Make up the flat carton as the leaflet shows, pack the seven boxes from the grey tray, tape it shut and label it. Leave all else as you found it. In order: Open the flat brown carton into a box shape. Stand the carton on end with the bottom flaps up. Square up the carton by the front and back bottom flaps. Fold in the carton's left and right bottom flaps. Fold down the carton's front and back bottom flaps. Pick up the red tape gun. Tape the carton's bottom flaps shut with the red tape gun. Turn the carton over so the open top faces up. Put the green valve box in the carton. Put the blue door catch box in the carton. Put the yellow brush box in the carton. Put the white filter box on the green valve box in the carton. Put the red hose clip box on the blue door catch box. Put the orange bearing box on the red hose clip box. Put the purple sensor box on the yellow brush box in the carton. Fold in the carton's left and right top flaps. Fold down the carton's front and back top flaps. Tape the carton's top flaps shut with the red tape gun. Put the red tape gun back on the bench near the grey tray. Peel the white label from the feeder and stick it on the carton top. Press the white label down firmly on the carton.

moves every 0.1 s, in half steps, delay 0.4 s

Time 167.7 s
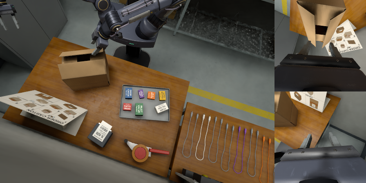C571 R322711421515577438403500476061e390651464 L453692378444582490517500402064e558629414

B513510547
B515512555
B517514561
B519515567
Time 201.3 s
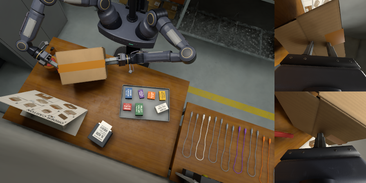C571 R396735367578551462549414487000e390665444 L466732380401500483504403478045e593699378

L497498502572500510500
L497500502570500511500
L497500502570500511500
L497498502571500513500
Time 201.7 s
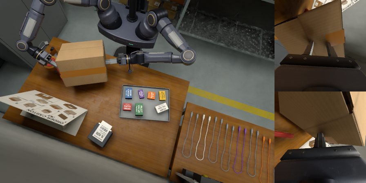C571 R396735367578550462549414487000e390665444 L466732380401499483512428432045e598709381

L497498502571500513500
L497498502573502512500
L497498502572502510500
L497498502570502511500
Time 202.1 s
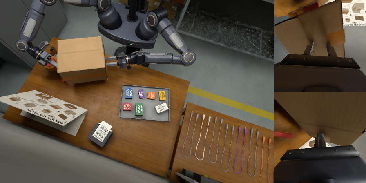C571 R396735367578550462549414487000e390665444 L466733380402500482517474405045e601720385

L497498502570500511500
L497498502571500513500
R510504501 L497506502571502513500e495522507
R510546501 L497546502569502512500
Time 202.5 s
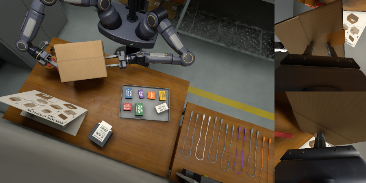C571 R396735367578550462549414487000e390665444 L466732380402500482517527405045e602727388

R510590501 L497590502566502511500
R510612501 L495610503541500507500
R510608501 L495608503
R508580502 L495580503497502499500
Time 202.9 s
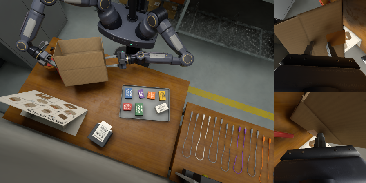C571 R396736367578550462550414487000e389667443 L466734380402500482511577437045e602736393

R505548502 L500548504492502498500
R492522498 L516522507
R472502495 L533500509
R453476494 L549476509
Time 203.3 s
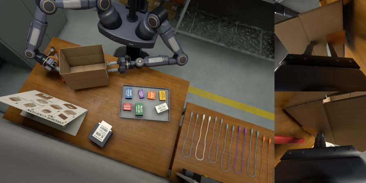C571 R396757367578550462549414487000e386679440 L466755380402500482508590458045e600755407

R451458495 L550458511
R469466499 L532468507
hold
R500498500 L503496501
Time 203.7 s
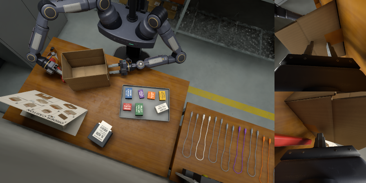C571 R393763366578550463549414487000e385686438 L469761381402500482508589455045e602759414

hold
L502498499496498497500
L507500487479486487500
L514500476461476476500
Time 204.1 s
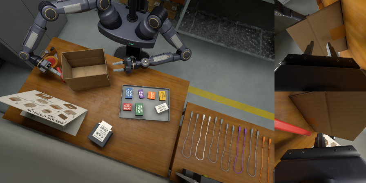C571 R386757365578550463549414487000e384687438 L476755382402500483508589455045e609753416

L518500471454472471500
L519498469451472470500
L517496470448482469500
L518496471445492467500
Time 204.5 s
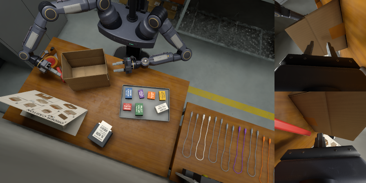C571 R386757365578550463549414487000e384687438 L477755381402503478514585449045e610750413

L518496471445498467500
L517494472444502470500
L517494472442504471500
L517494472442506471500
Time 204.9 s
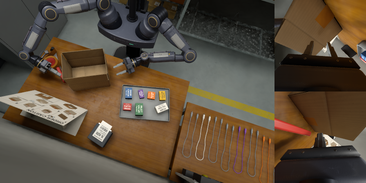C571 R386757365578550463549414487000e384687438 L481755373411514457544550425045e610729396

L516494475443508472500
L514492476444510474527
L516494475441512473500
L514494476440514474500
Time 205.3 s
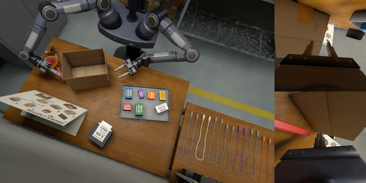C571 R386757365578550463549414487000e384687438 L485754367414515452549503413045e608716391

L514492476441516476500
L515492478443516477500
L516494480444518479500
L514494481443520479500
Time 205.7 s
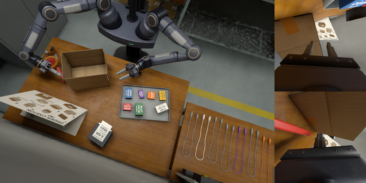C571 R386757365578550463549414487000e384687438 L487753362413513453539461417045e608709389

L513494479443520479500
L513494479443522479500
L514494481444524481500
L513494481445524483500
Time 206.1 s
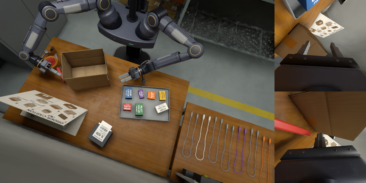C571 R386757365578550463549414487000e384687438 L490751356409509460519423439072e609703390

L513494481443526484500
L514496481443526484500
L515496482444528486500
R502492503501500502500 L515496482444530486500
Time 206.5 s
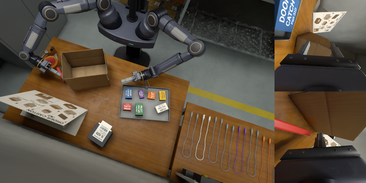C571 R386757365578550463549414487000e384687438 L493750352405509471498403476072e606695388

R503470514505500509500 L514496481446530485500
R506444527508500518500 L514496481446530485500
R508430535510500522500 L517496481447532486500
R508432535510498522500 L518498483447534488500
